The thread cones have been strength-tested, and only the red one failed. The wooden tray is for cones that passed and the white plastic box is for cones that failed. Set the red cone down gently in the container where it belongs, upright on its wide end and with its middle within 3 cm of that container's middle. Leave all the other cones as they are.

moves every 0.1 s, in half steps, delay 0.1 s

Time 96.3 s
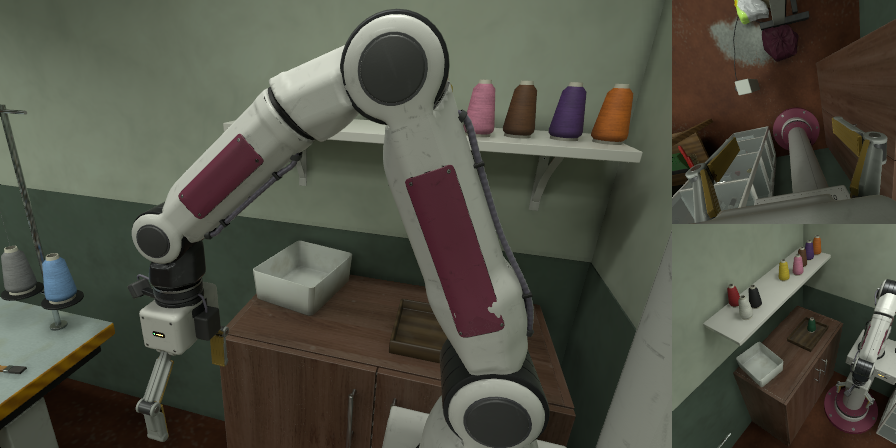C521 R448620373500600500528500596144

hold
R500494506
R499486517503502503500
R498472531504506504500
R499460547508508506487
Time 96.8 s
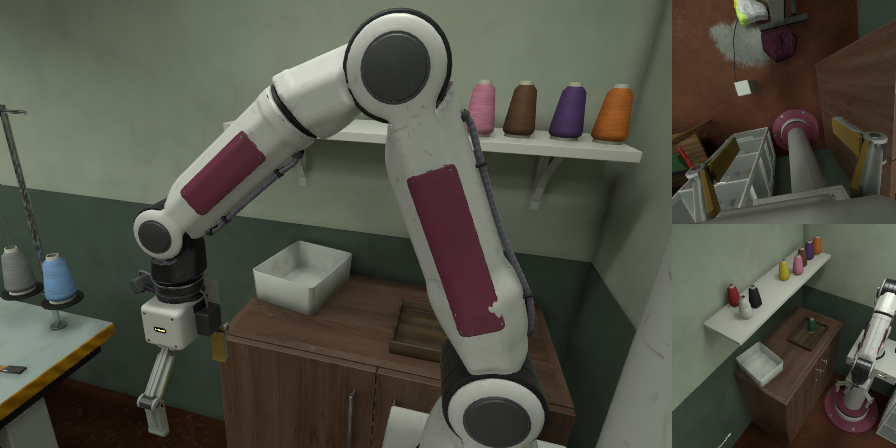C521 R448618376499600501530499595144

R498444564509510508500
R500430578512512511486
R499422586513516512500
R502420589515516514486
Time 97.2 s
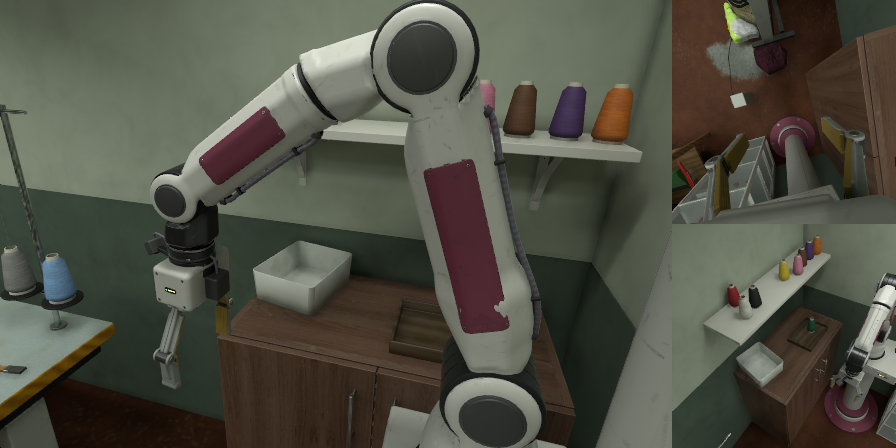C521 R448606389492599509537495593118

R502418589516516515500
R503418591517516517486
R503416588517518517500
R506416588517518517486
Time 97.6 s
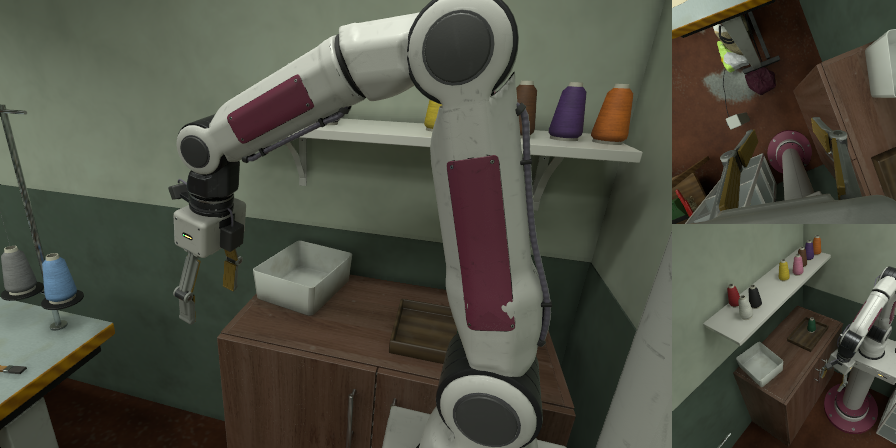C521 R449590407484597520548490587091

R508416587519516515500
R509416586519516515500
R511414584519518515500
R514412584516518515500
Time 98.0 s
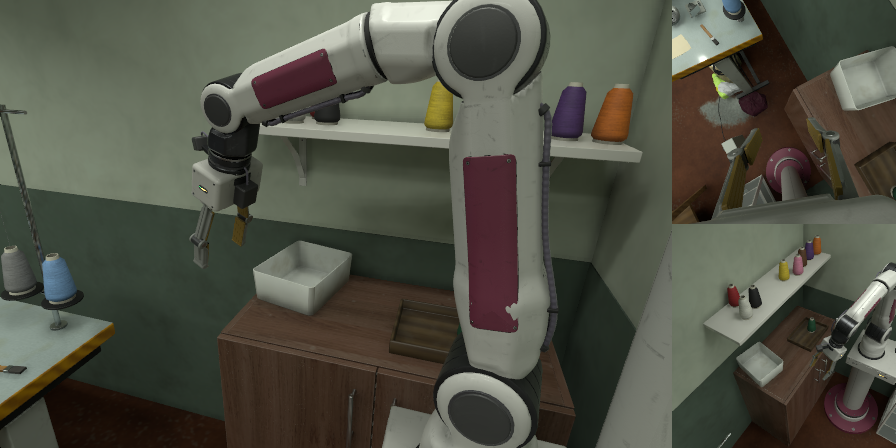C521 R451574423477592533559486580078

R516412585518518514500
R518412583519518515500
R519412582519518515500
R519412582519518515500
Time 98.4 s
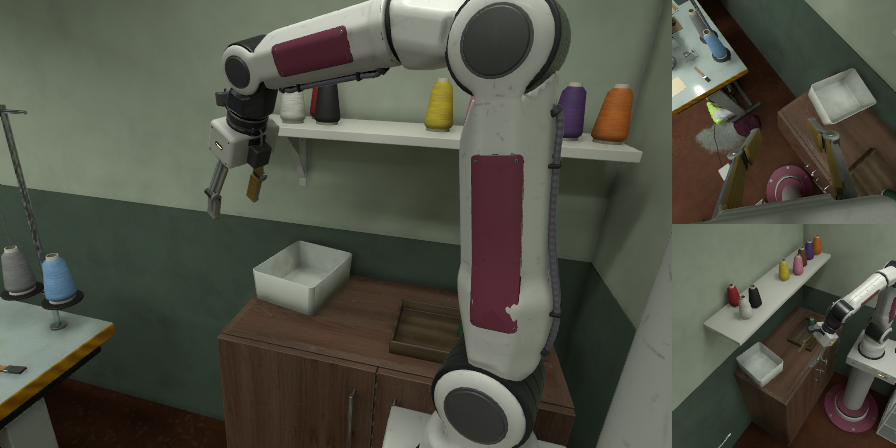C521 R455557439473585545569484571078

R521412581518518514500
R525410579518518514500
R528410580519518512500
R528410580519518512500
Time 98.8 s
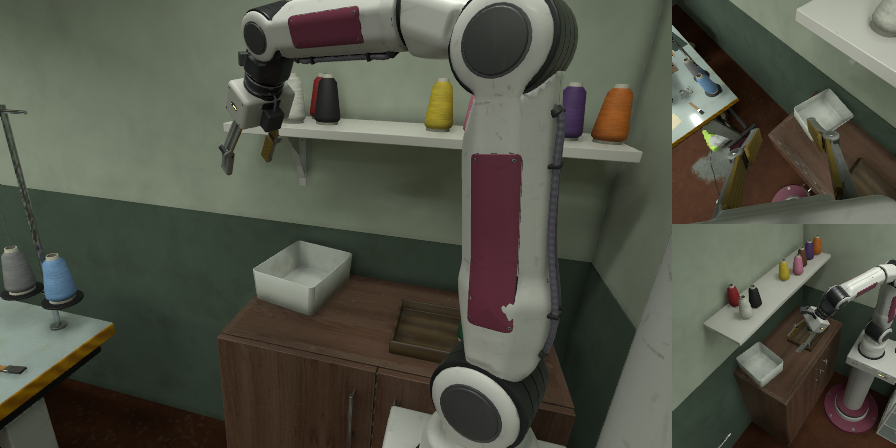C521 R460540454472577557578484560078

R529412578519518512500
R531412577519518512500
R534412577519518512500
R535412579519520515500
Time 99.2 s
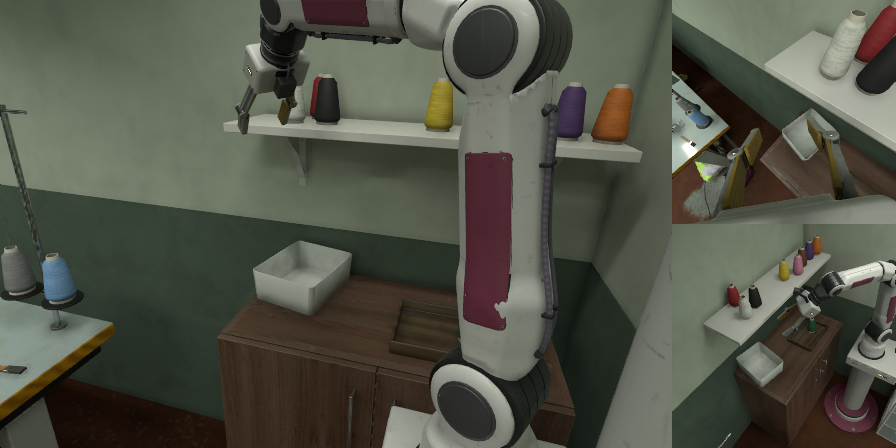C521 R465525467473569568585484551078

R538414579519520515500
R538416579519520515500
R541418582518520514500
R543420582518520514500
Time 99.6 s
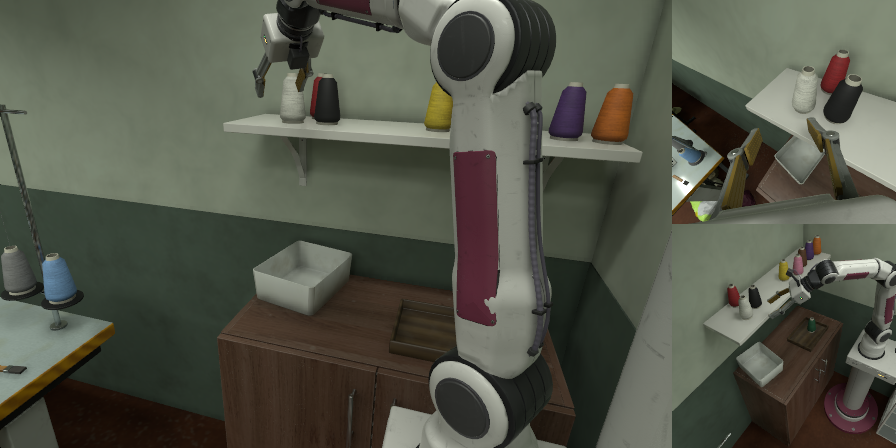C521 R473506483477557579592488536078

R545426586519520515500
R547432589519520515500
R551446596516522515500
R552462601512522516500
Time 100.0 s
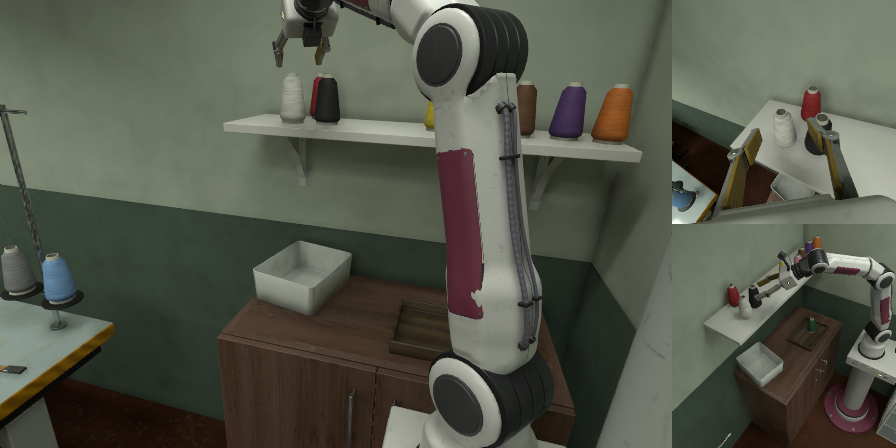C521 R483493500483546587597494522078

R550480598510520515500
R543498588506518510500
R534508569505514506500
R525512552504510502500
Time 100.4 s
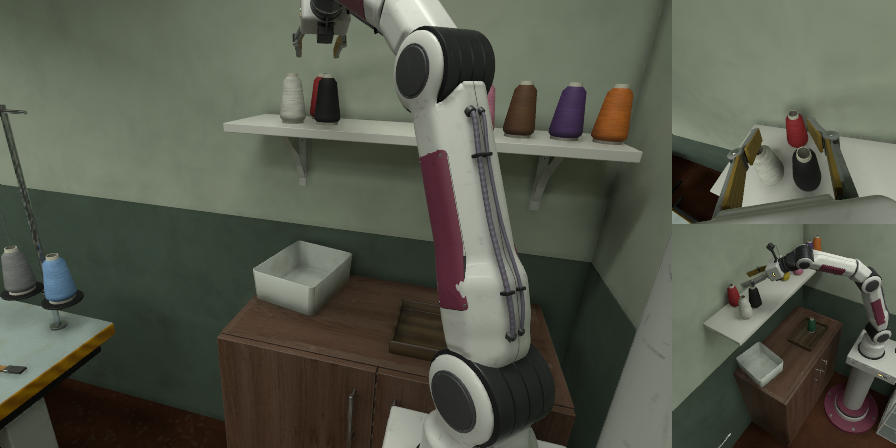C521 R491491515489542590599500512078

R519508534503506500500
R510508523
R506504513
hold
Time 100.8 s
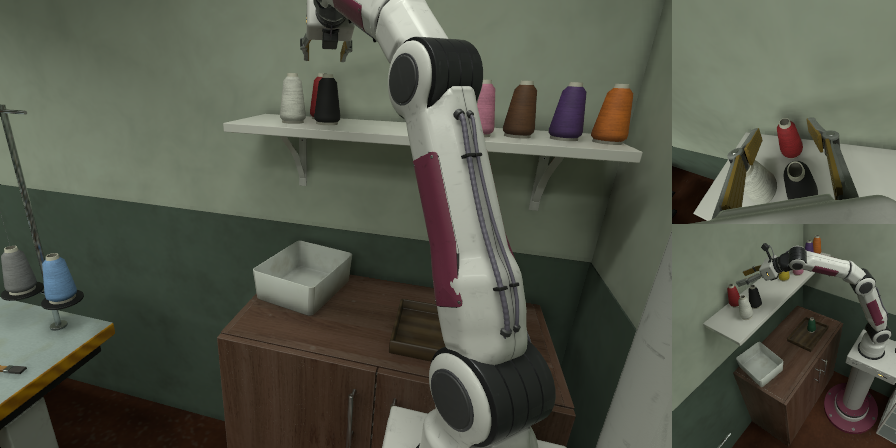C521 R494493522492541591600501508078

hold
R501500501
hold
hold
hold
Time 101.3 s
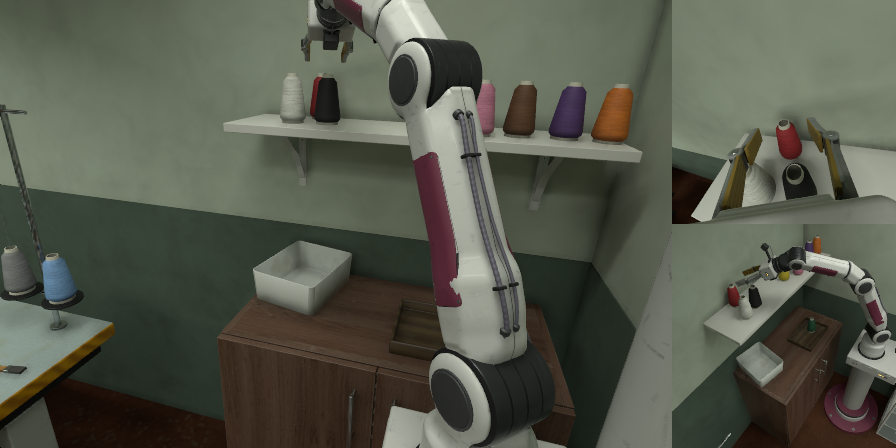C521 R495493522492541591600501508078

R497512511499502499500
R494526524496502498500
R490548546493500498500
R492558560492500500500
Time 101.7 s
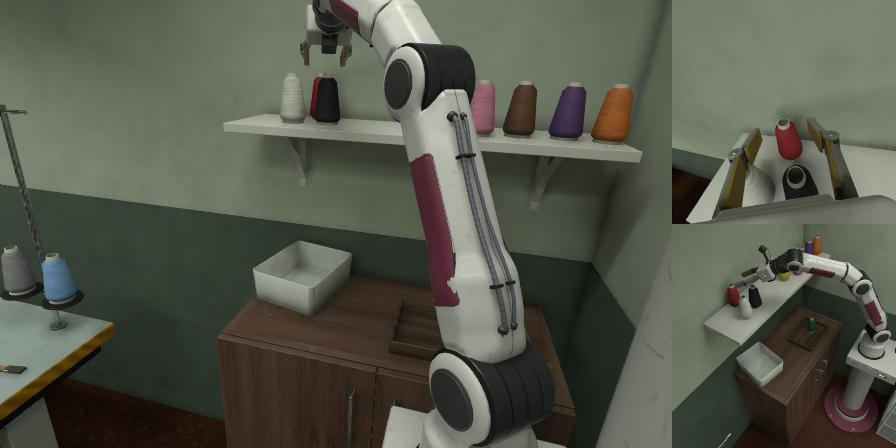C521 R494497526493543590600500508078

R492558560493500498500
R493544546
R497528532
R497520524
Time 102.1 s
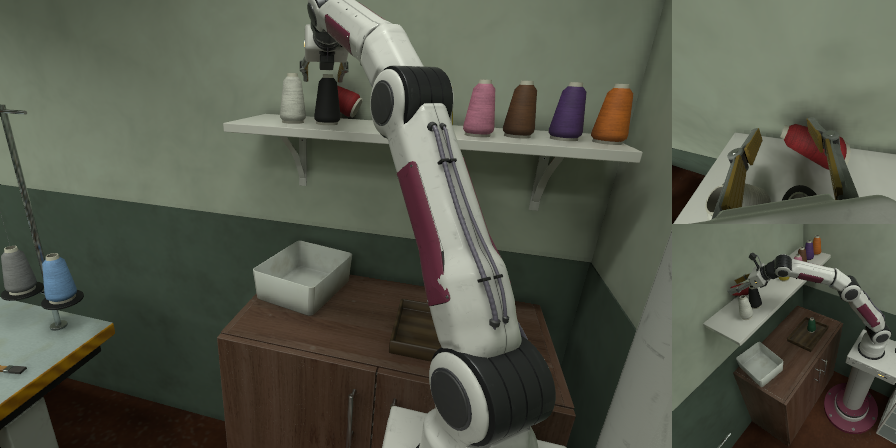C521 R493507536494546589600499508078

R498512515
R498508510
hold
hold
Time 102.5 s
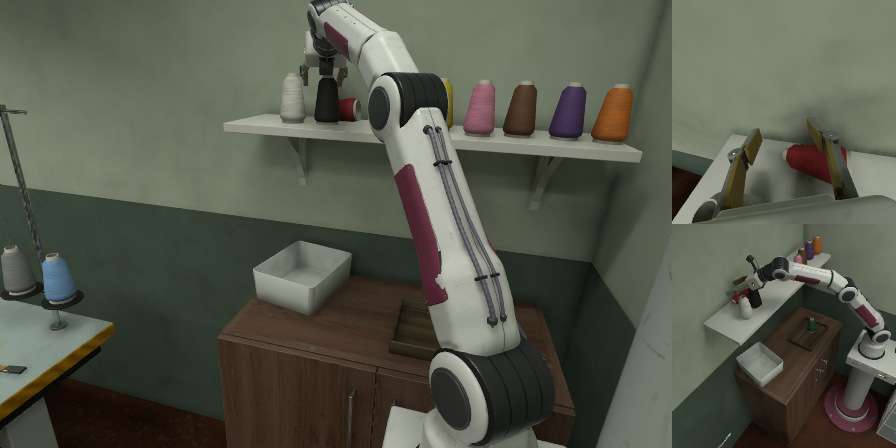C521 R492509538493546589600499508078

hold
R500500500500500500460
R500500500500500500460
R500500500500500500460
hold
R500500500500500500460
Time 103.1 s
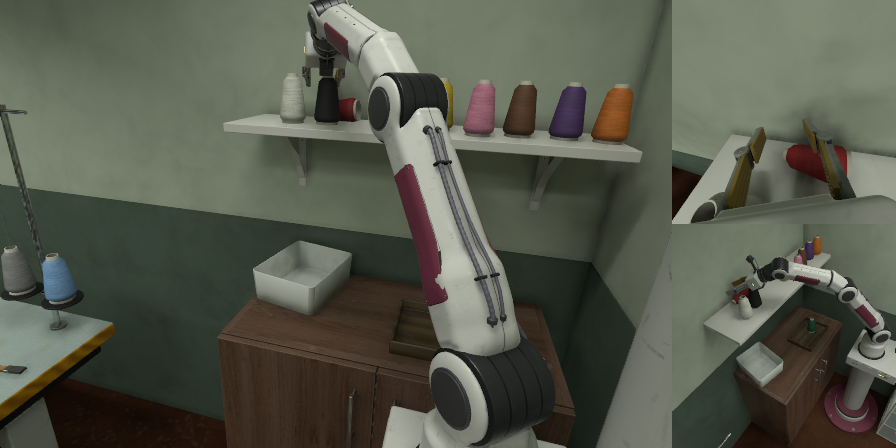C521 R492509538493546589600500508039

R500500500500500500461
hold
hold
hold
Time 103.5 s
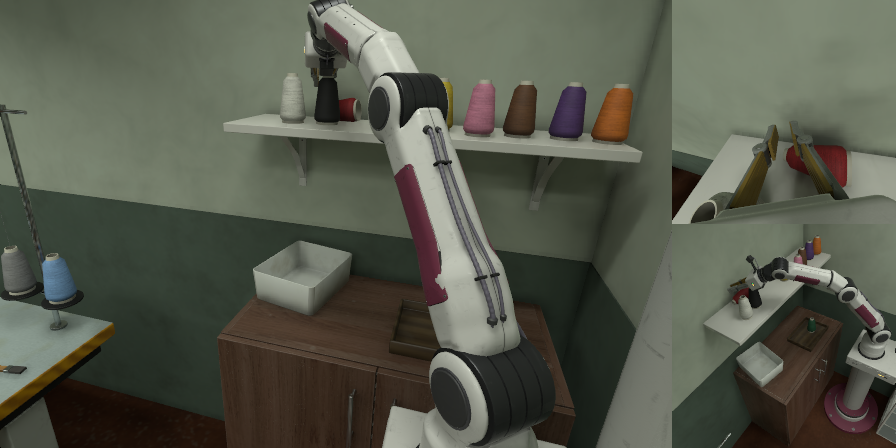C521 R492509538493546589600500508000

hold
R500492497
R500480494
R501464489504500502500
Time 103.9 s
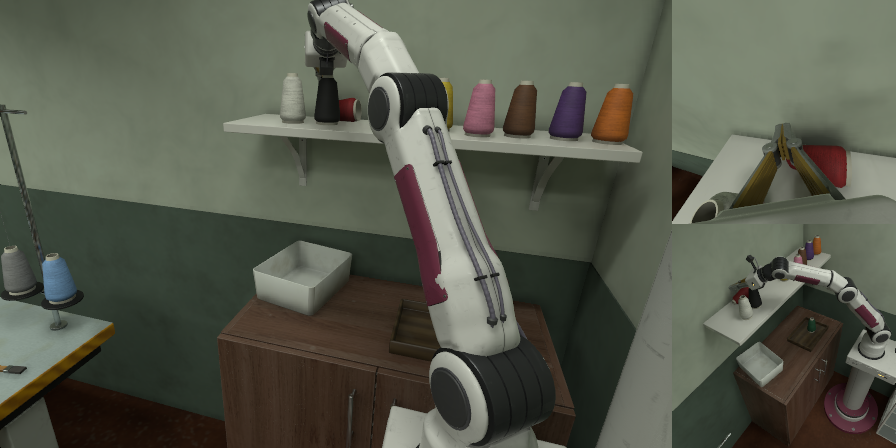C521 R492507538493546589600499508000

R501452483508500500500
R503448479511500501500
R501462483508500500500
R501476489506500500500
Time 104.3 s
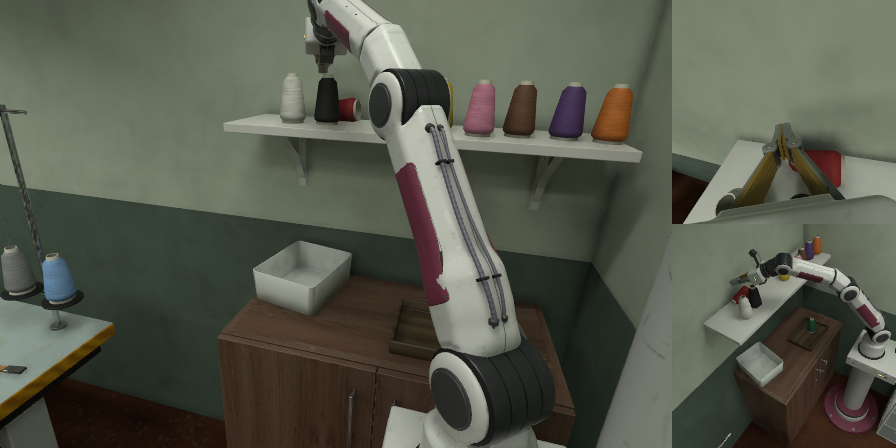C521 R493499535493540591600500508000

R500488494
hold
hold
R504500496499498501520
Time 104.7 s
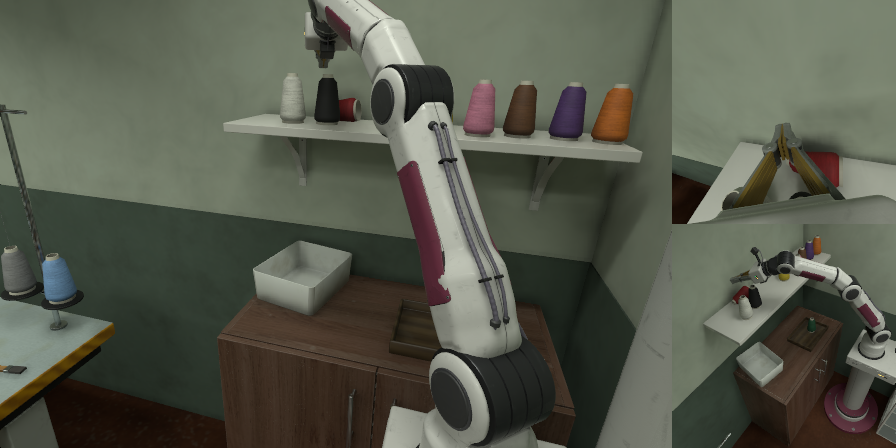C521 R493497534493539592600499508000

R509498492497494503536
R516496488496490504500
R523494487494488505540
R529490485496482504539
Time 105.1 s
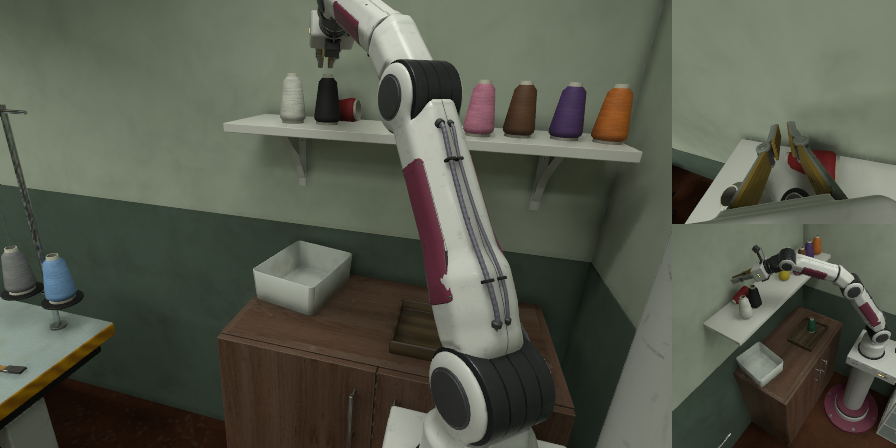C521 R495497532487541590599502513040

R534486484499478501529
R536484484500476494500
R536484487503476489500
R536486487505476482500
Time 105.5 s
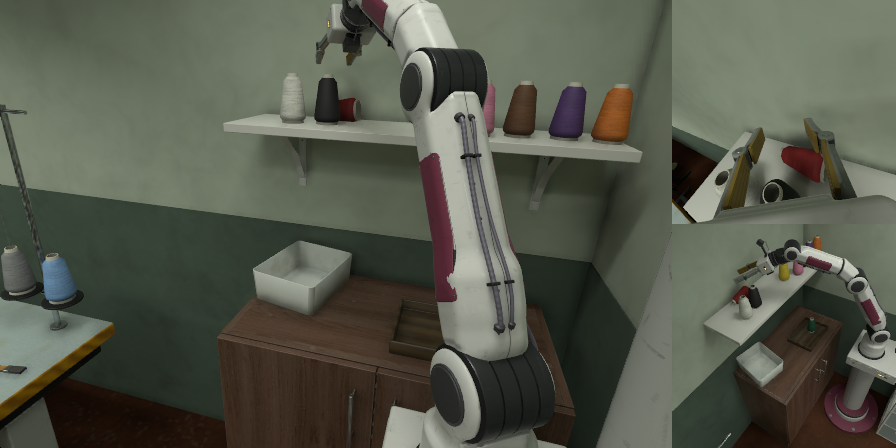C521 R502494529476542587596499527069

R538488485507478478500
R536496487509478474500
R536498487509478474500
R535504488507478472500
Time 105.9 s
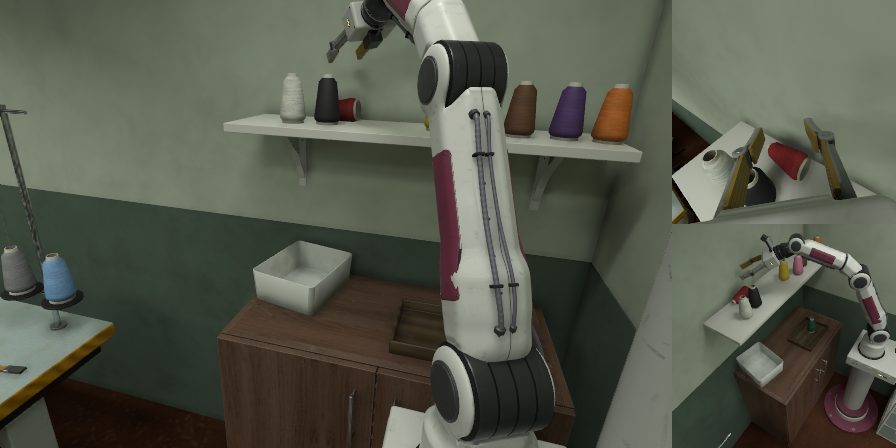C521 R509492526469542585590482541069

R532508491507478472500
R527514492509478471500
R522522491509476474500
R516528494509476474500
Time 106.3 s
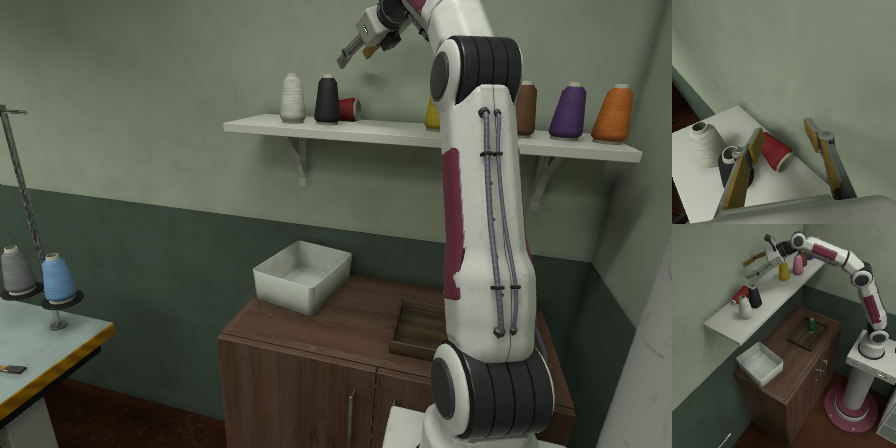C521 R514495524465544583578464552069

R511534498507474475500
R503540503507474478500
R495546507505472482500
R490550509503474489500
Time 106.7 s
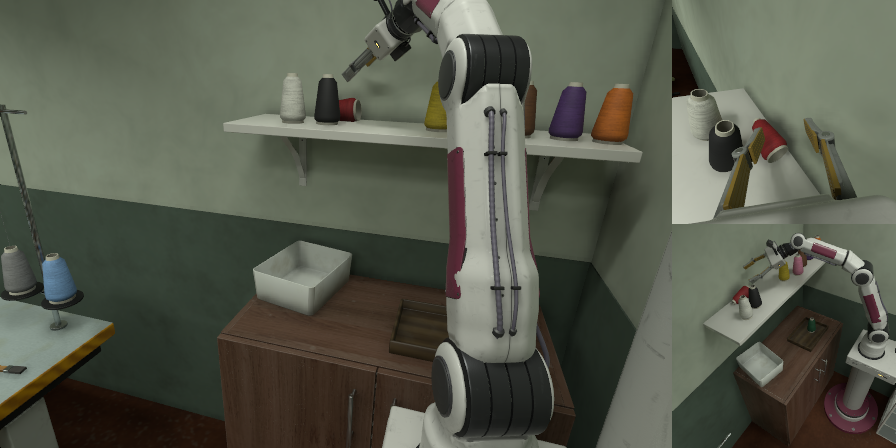C521 R515502524457546578561451562069

R487550512502478496500
R485544513500482503500
R487534512501484504500
R491526508501488504500
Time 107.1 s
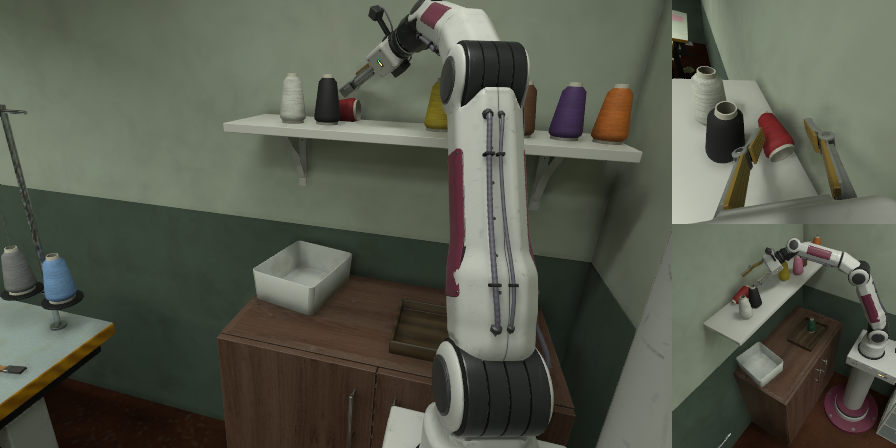C521 R512510527448545572552450569069

R494518505500492503500
R497510503
R497506503500496500500
R499504501
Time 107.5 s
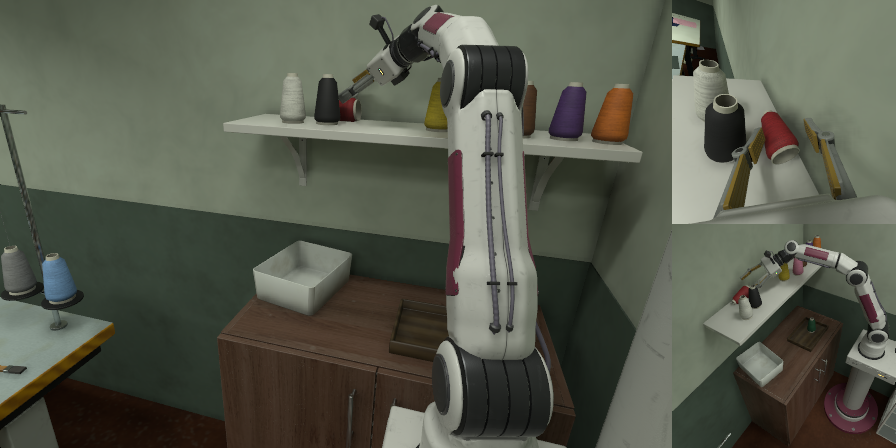C521 R511513527445545570550451571069

hold
R500502500
hold
hold
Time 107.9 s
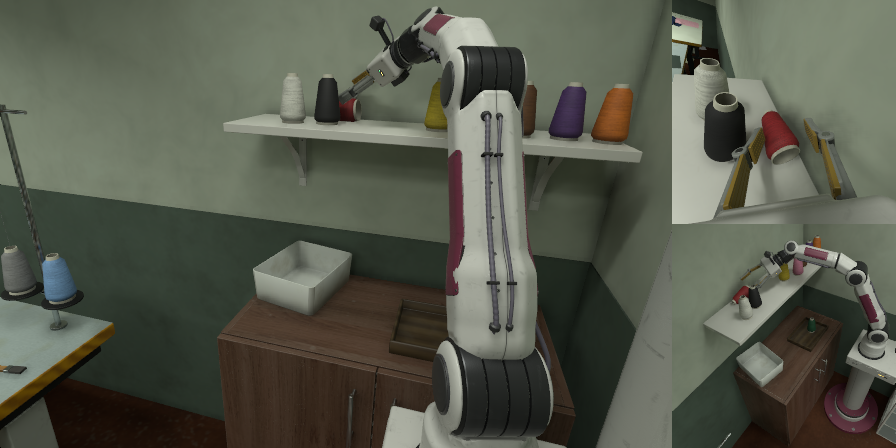C521 R511514528444545570550451571069

hold
R499508501497500500500
R496518504
R493528507496500498500
R491530508495500497500
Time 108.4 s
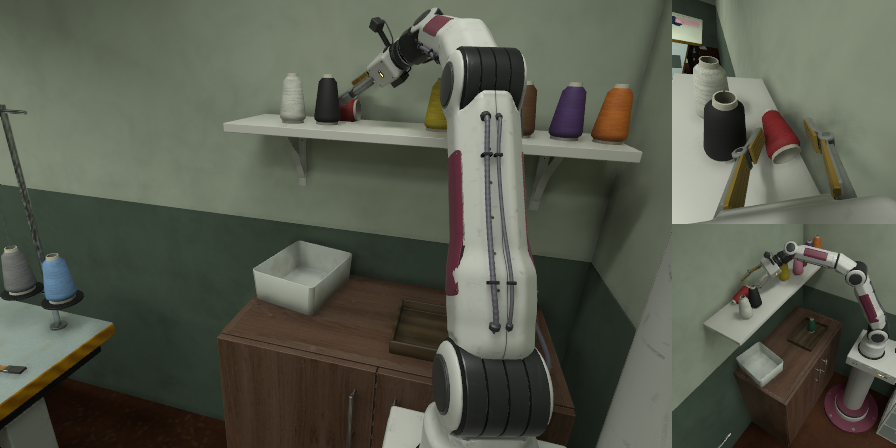C521 R511516528444546569550451572069

R494532511492500497500
R495530512492500497500
R497524511
R498520510497500497500
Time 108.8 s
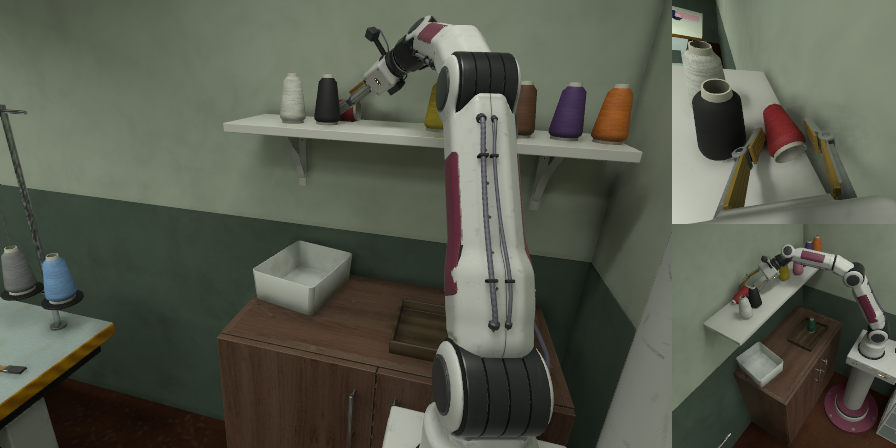C521 R510521530445550567549454574069

R501512507499500499500
R502510506
R503506503
R501506501
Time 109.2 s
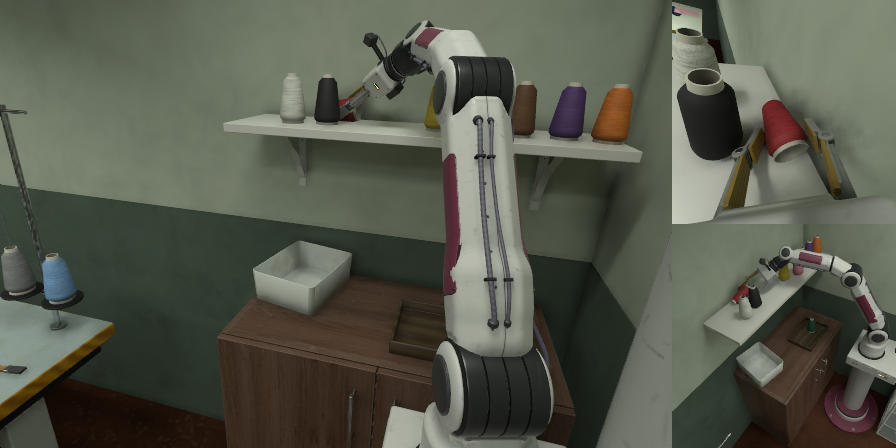C521 R510524532445551566548454575069

hold
R500502500
hold
R500500500500500500460
R500500500500500500460
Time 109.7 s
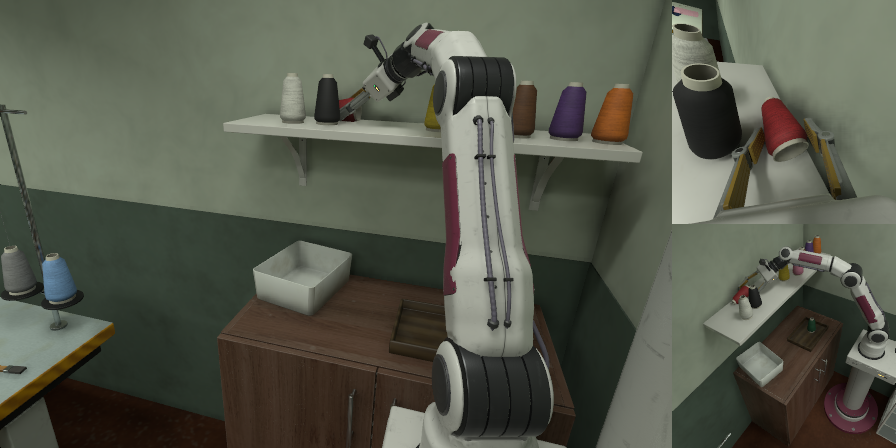C521 R510524532445551566548454575069

R500500500500500500460
hold
hold
R500502500500500500460
R500502500500500500490
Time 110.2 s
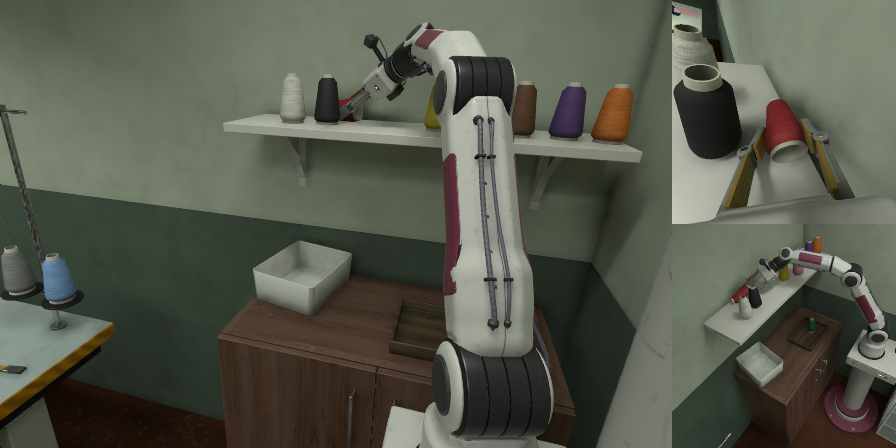C521 R510524532445551567548454575057

R500502500500500500490
R500502500499500501490
hold
hold
hold
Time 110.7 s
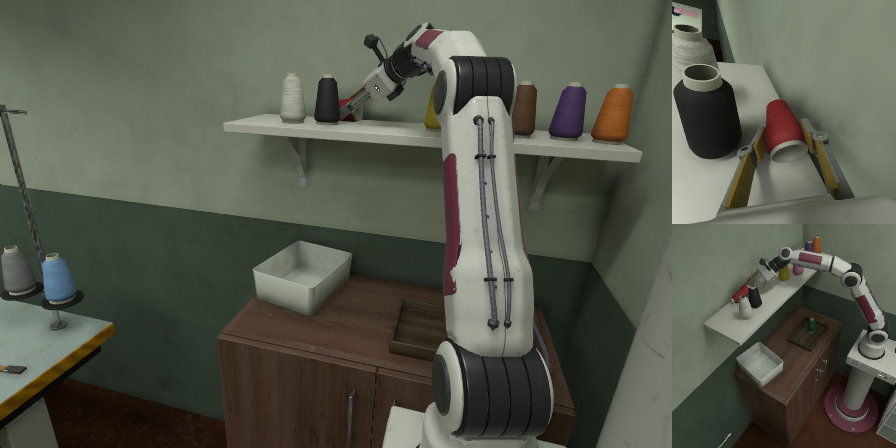C521 R510524532445551567548454575057

R499502501500500500500
hold
hold
R500502500
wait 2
R500498500
R500494497
R502486496
R502478493
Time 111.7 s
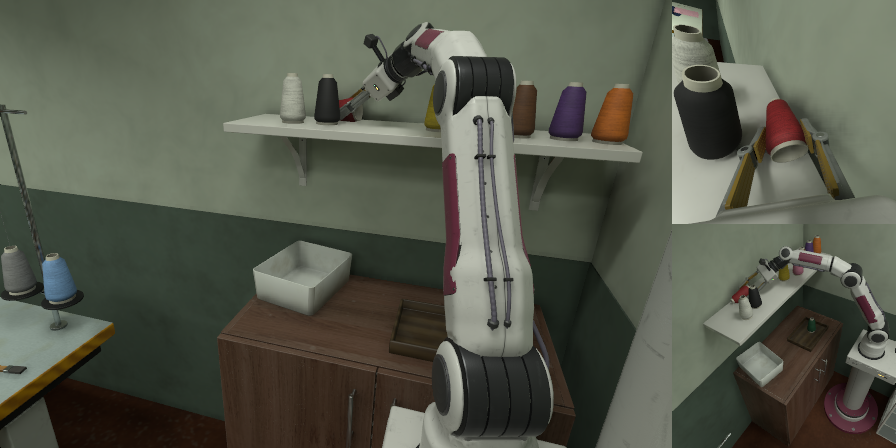C521 R510524531445551566548454575057

R502474493503502500500
R502474493504502502500
R500480494
R502486496
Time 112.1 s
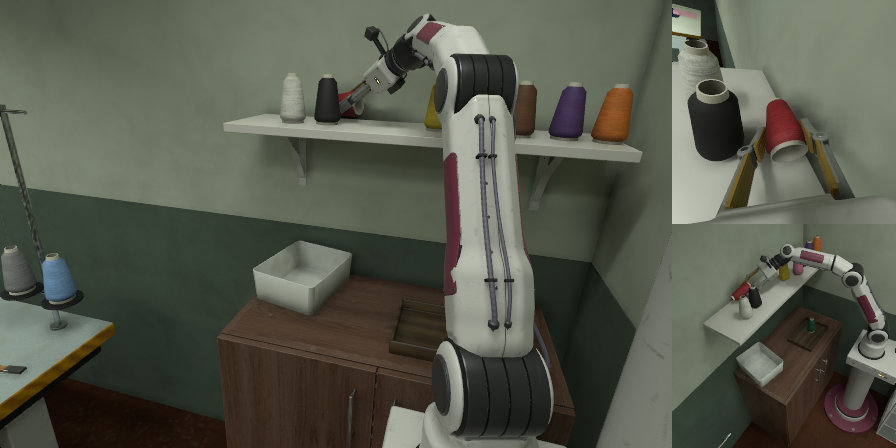C521 R510519530446550568549453574057

hold
hold
hold
R503498497500502497500
R505496493502504493500
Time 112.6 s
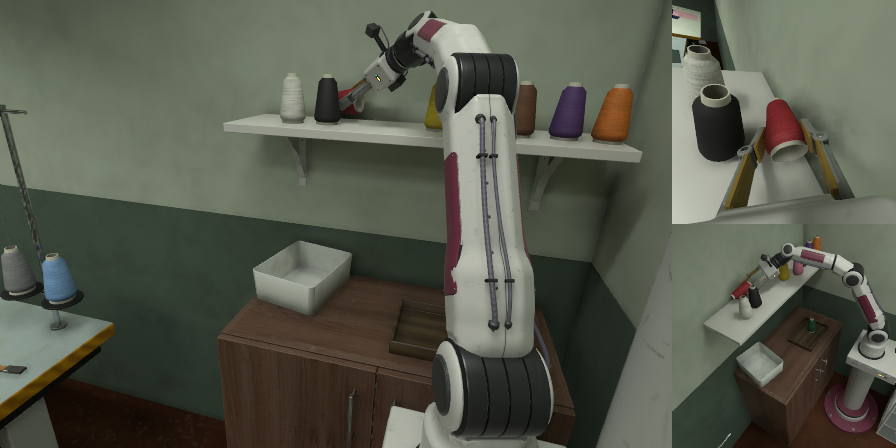C521 R511518530446550568549453573057

R511492488502508487500
R517490483504510483500
R521486476506514476500
R525484467506514471500
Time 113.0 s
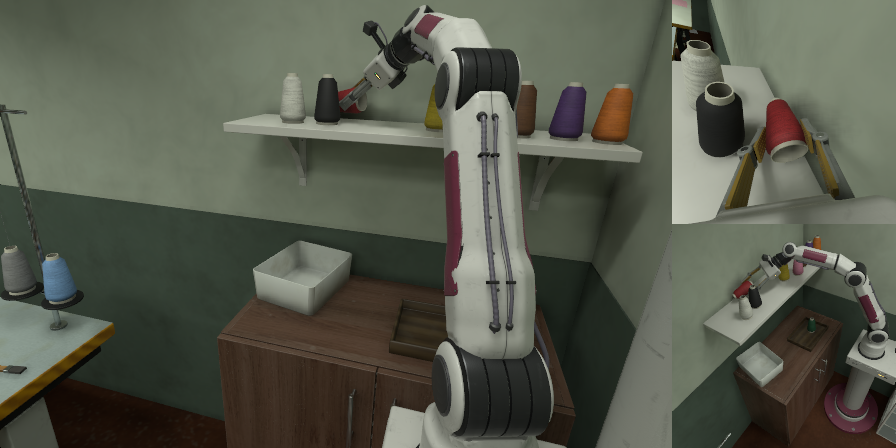C521 R513517527454553571549448570057

R528482459508514466500
R532482455509514462500
R530480449511512461500
R529480448509510459500
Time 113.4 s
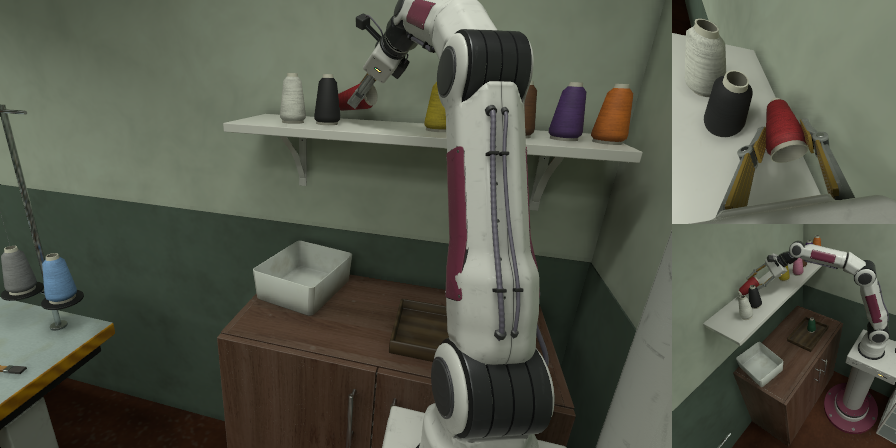C521 R518514520473557578541434563056

R526480442509506459500
R521482439507504459500
R514484434508500458500
R507484432509498459500
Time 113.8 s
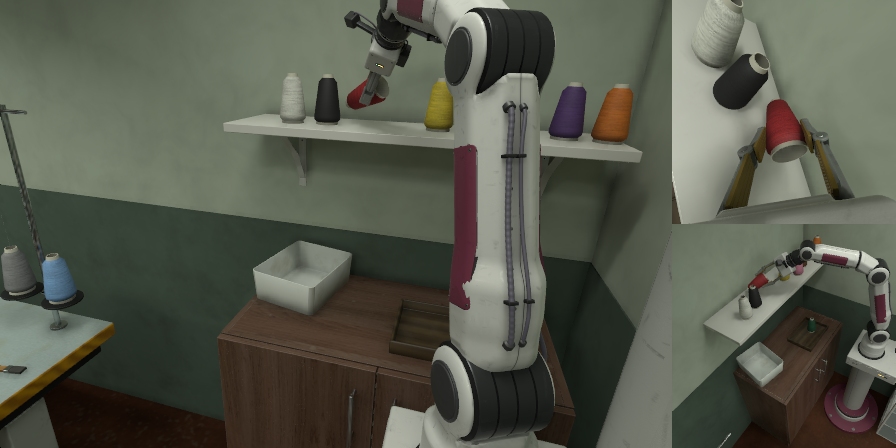C521 R522510508492557582524422557056

R498486429509494459500
R490488426509492462500
R479492425511488464500
R470494425515484465500
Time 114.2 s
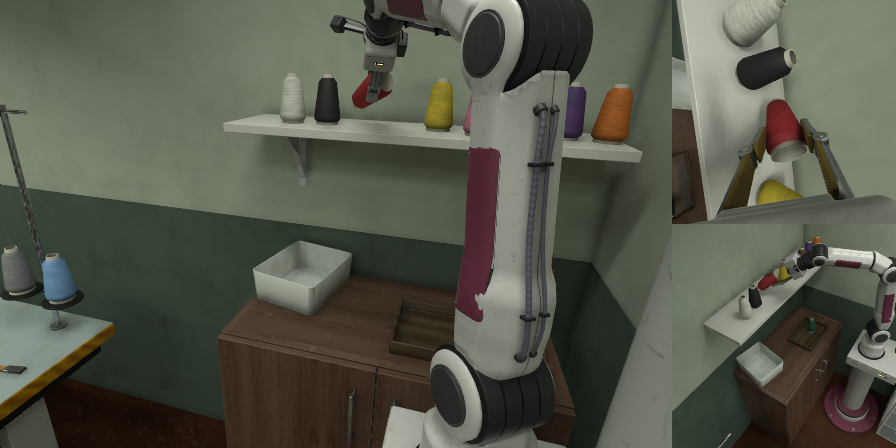C521 R522508495503552585500415552056

R452500431517478471500
R434504435520474480500
R418510450519470494500
R407516462518468508500
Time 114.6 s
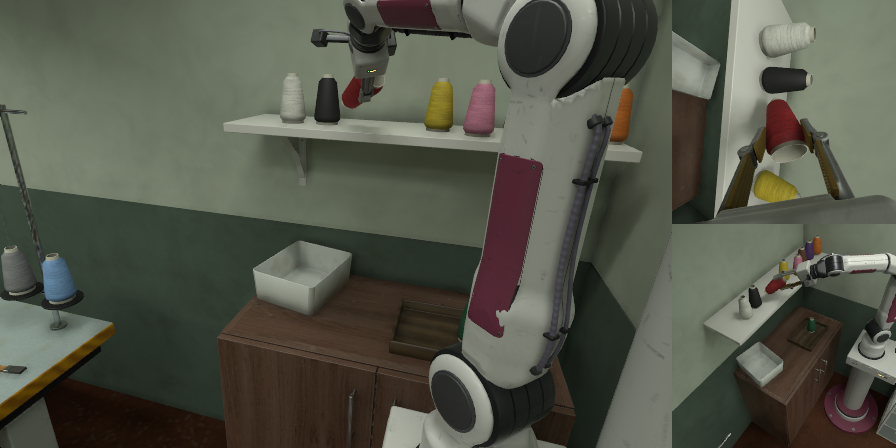C521 R511508482499541591478411540056

R404522473514466519500
R405524477510466526500
R413528481505468530500
R420532483501472531500
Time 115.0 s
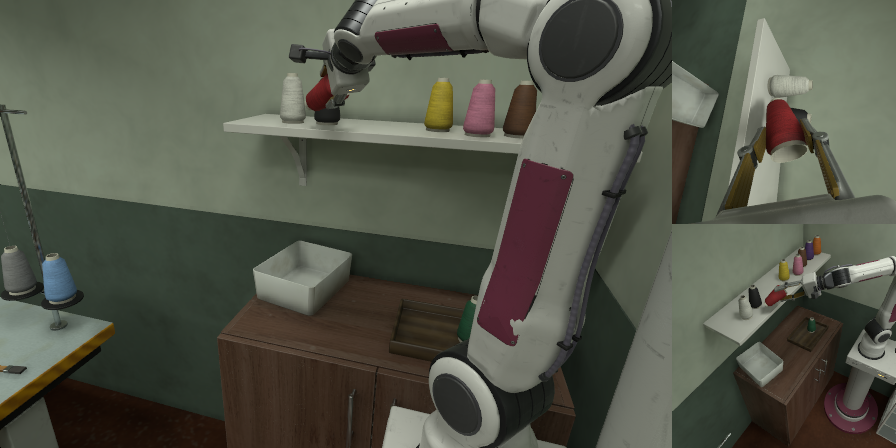C521 R493512477475531592482406527056

R429538483498474534500
R436544485495474534500
R446552487491476535500
R455560486487478533500
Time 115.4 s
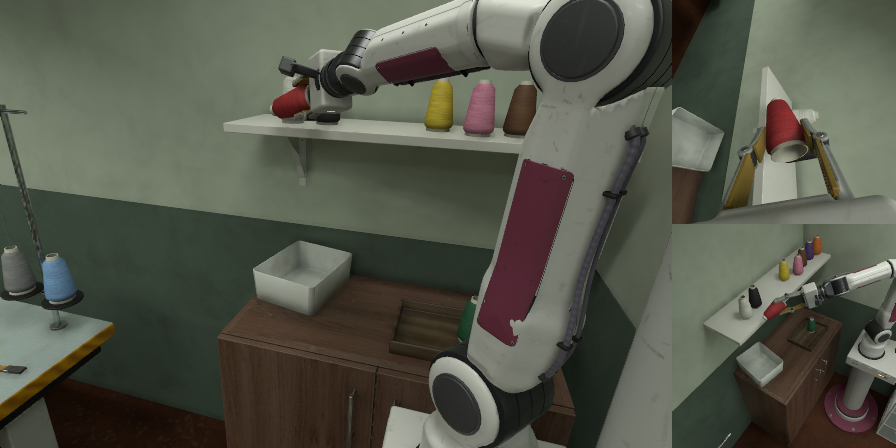C521 R480519474454524585497404526056

R468570488484480533500
R479580489481482530500
R492592494478484530500
R502600496476486527500
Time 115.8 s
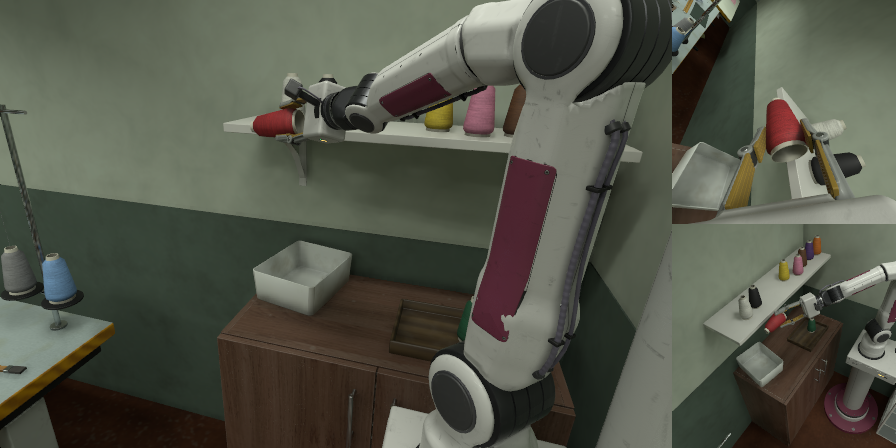C521 R474533472438521576514408537056

R514608501473486521500
R521612503474486515500
R527614506474486510500
R531614507474486504500
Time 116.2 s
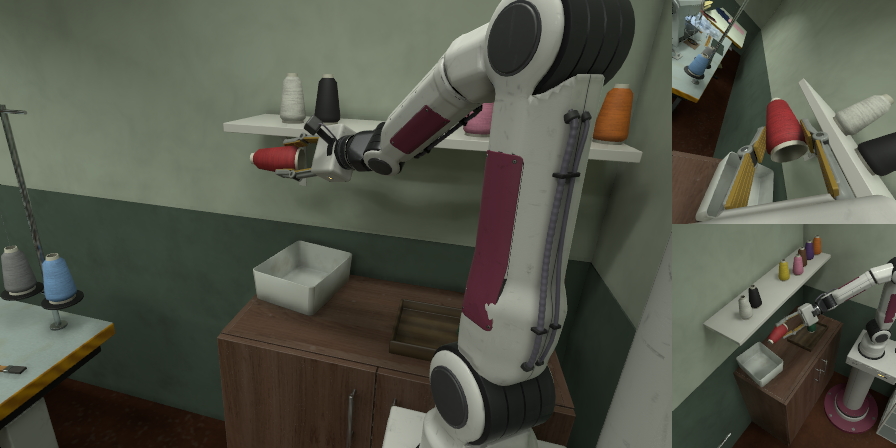C521 R476551472430523567522417551056

R535612506475484499500
R538612506475484496500
R541610504473482494500
R542610502473482494500
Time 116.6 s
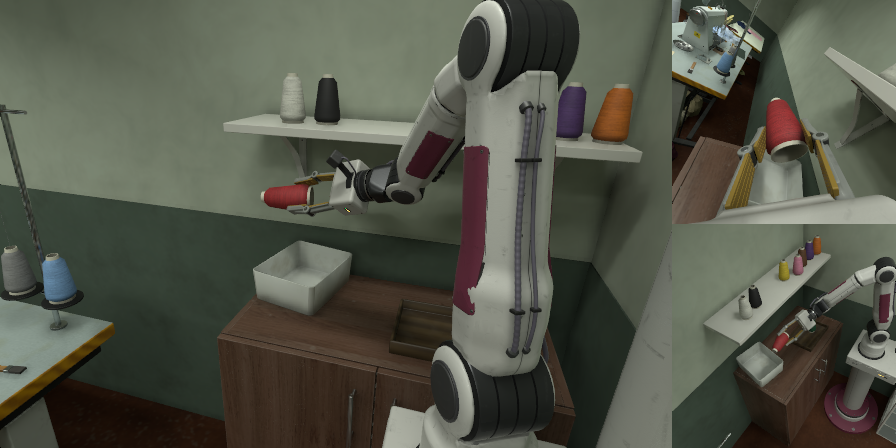C521 R483572472423532555517427566056

R547608498475480493500
R550608496474480491500
R554604495474480491500
R556602493472480493500
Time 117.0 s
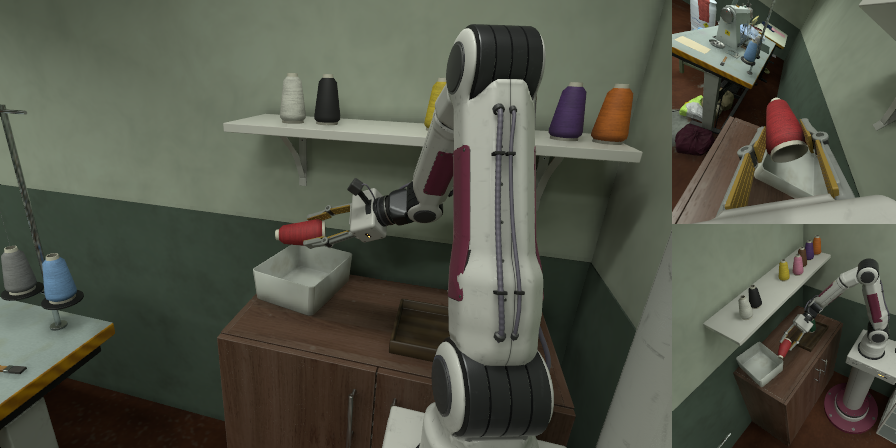C521 R493596472418545536503441581056

R560600492473480494500
R561600491473480494500
R564598491473480494500
R564596491473482494500
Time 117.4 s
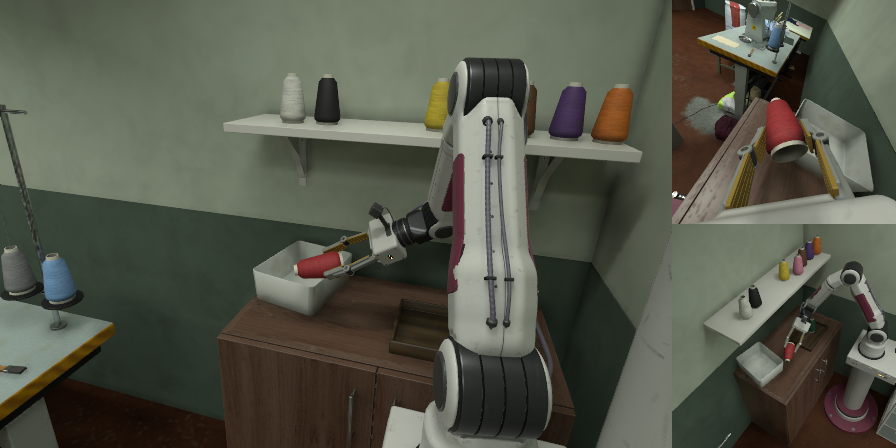C521 R504615470416552516490456589056

R561584491476484494500
R551570492482486495500
R540552494486490496500
R530540495489492497500
